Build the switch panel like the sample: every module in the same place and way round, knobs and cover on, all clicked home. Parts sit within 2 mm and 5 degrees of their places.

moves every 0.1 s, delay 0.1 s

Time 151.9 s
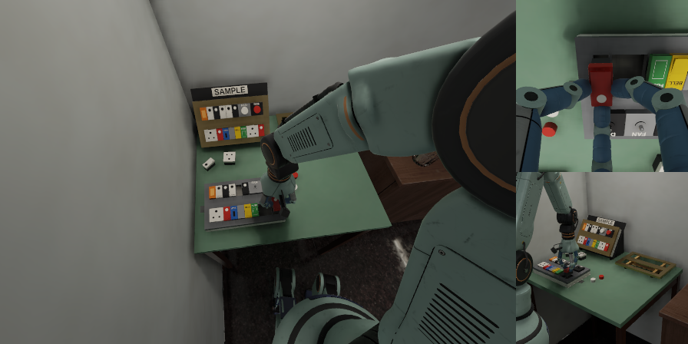C560 R513647311501600494408503539020t500480646i516509646m485508646e540516270

R501505500497502500500
R500505500
R500506500
R500504501
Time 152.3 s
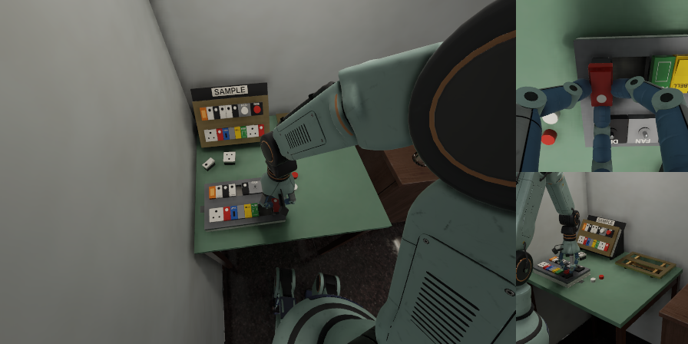C560 R513650312501599490409505541020t500480646i516509646m485508646e538518273

R500502501501500500500
R501502500505500500500
R501504497510500501500
R500503495510500501500
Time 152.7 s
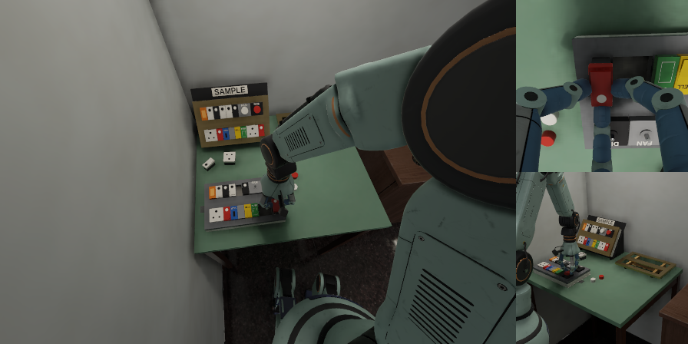C560 R514651312501600493409504541020t500480646i516509646m485508646e538518273

hold
hold
R500502500500500500500
hold
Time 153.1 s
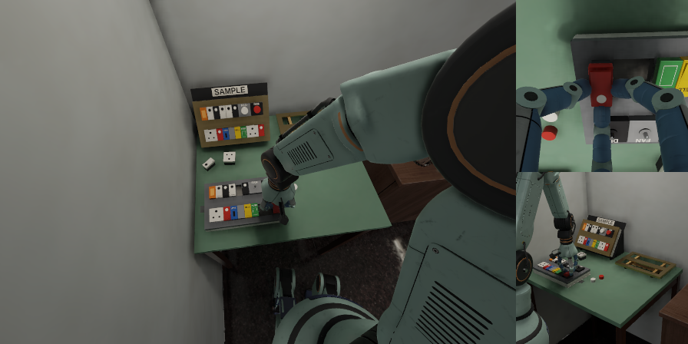C560 R513651311500600502409499541020t500480646i516509646m485508646e539516270

Ri484489491m515492492
R500500500
hold
hold
hold
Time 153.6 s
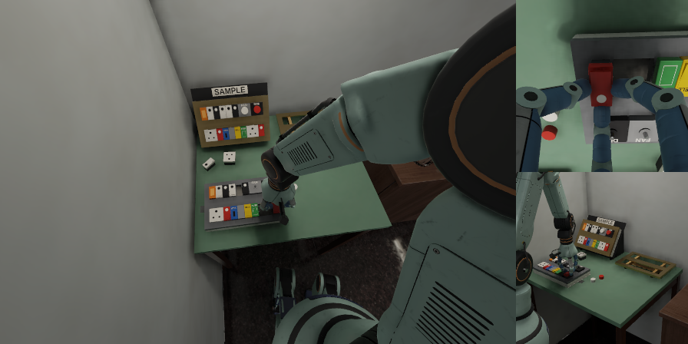C560 R513651311500600502409499541022t500480646i517509646m485509646e539516270

R500500500
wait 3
Rt500510495i487491493m512494494
Rt500504498i495496497m505498498
Rt500499500i501500500m499500500
Rt500497500i502502500m497501500
Rt500496500i504502500m496502500
Rt500493500i506504500m493505500
Rt500495501
Rt500498501
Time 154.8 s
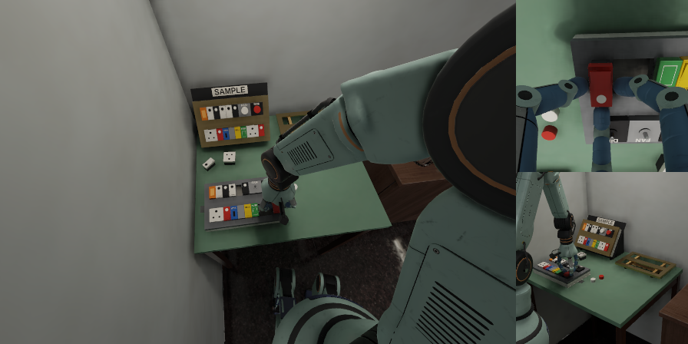C560 R513651311500600502409499541034t500474646i521512646m480512646e539516270

Rm498501501
hold
hold
R500492500t500505500i496498500m504497500
R501484500500497500500
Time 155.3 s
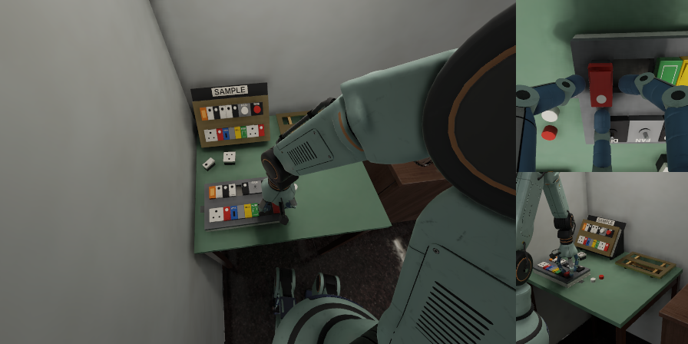C560 R514651311500600502409499541038t500473647i524513646m477514647e539516269

R503486498497484501500t500505500m505497500
R505494496494471501500t500505500i496498500m505497500
R506500496493465501500t500504500i496498500
R505503497494466500500t500503500i496498500
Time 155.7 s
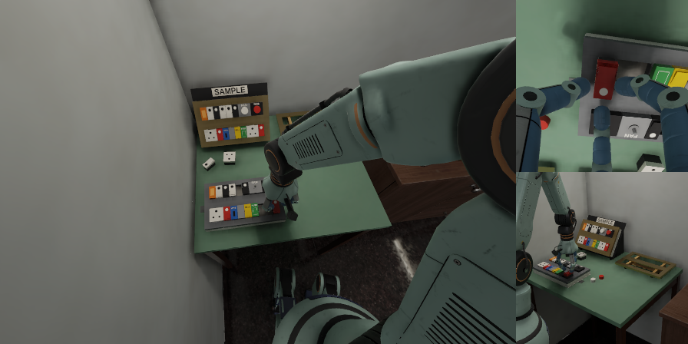C560 R515646310499600498402500519027t500479647i520511646m482510647e541514267

R503505498496479500500t500503499i497498499m504498498
R501507498499492500500t500507497i492495496m510495495
R500509500t500500501i499499500m500500501
R500511499500500500500t500498501m497502502
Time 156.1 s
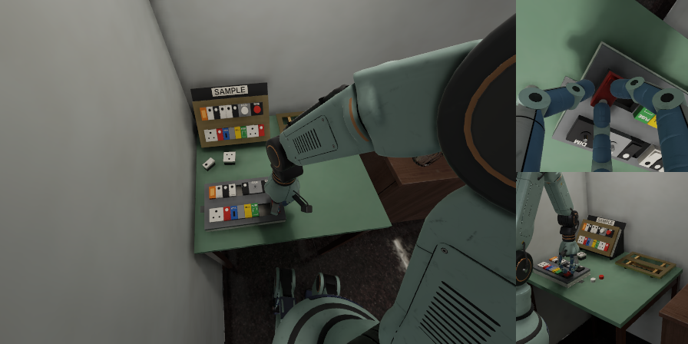C560 R516649309501600492401500487012t500486645i513507644m489506644e540516270

R500512500i504502503m493504504
R500513500i504502502m493504503
R500515500i504503503m492504504
R501517499m491505505
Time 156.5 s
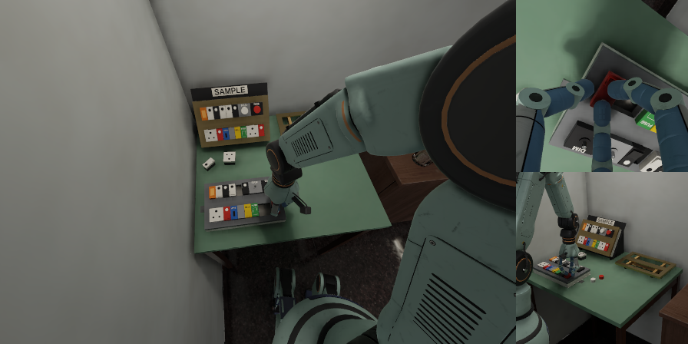C560 R516652309500600492401499487015t500482647i514507644m489506643e539518273

R501514499i505503504m491505505
R501513499i506504505m490506506
Ri507504506m489506506
Ri508505507m488507507
R501511499t500493500i515509507m480511507
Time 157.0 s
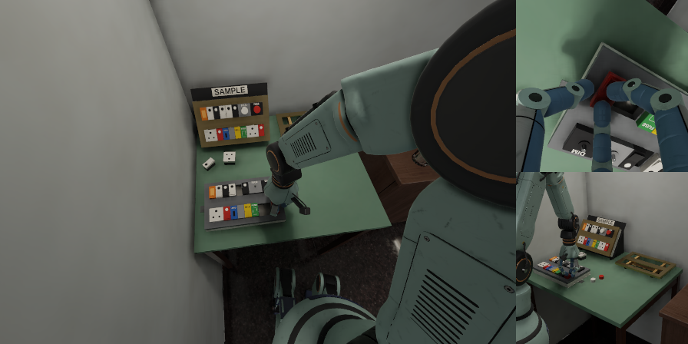C560 R516653310500600493401499487014t500482647i512507644m489507644e539518273

R501503499t500481500i529517506m466519505
R500494500t500477500i540523503m457524502
R497487502i541523500m458524499
R494483506500498499500i515508498m485508498
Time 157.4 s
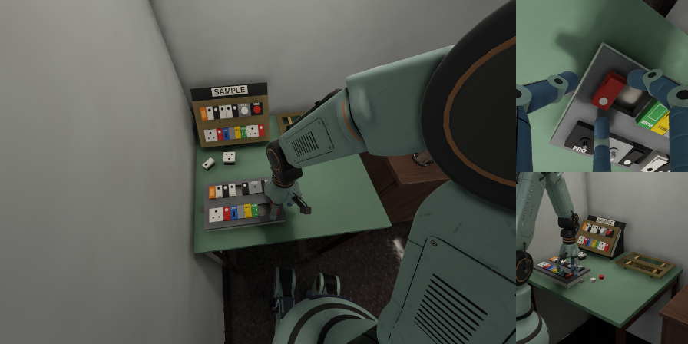C560 R516650309500600492401499487072t500462647i539523649m458524648e540517271

R486484517501496500500i495496498m508496499
R477489527501494500500i488492500m515491501
R470495536501492500500i490494500m513493500
R465499541502491501500
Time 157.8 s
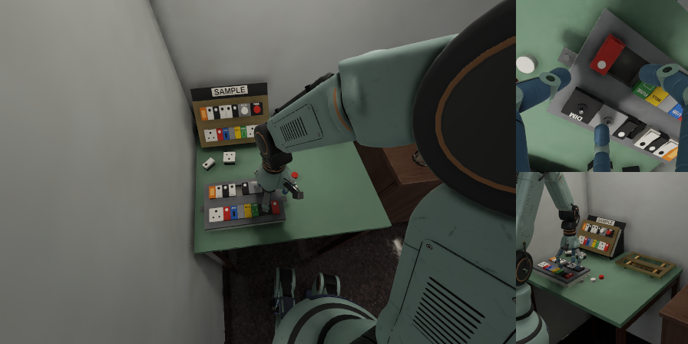C560 R509644318502600493402500480075t500458647i541523647m458524647e538517271

R463500543502490501500
R463500542502490501500
R464501543503490501500
R464501543503490501500
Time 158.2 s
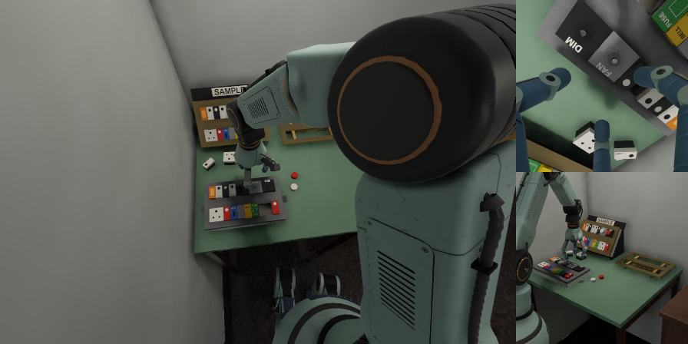C560 R491644339502600496407500464069t500458647i537521647m463522646e527528284

R464501542502490502500
R465503540502491502500
R470511535502492501500
R477518527502494501500
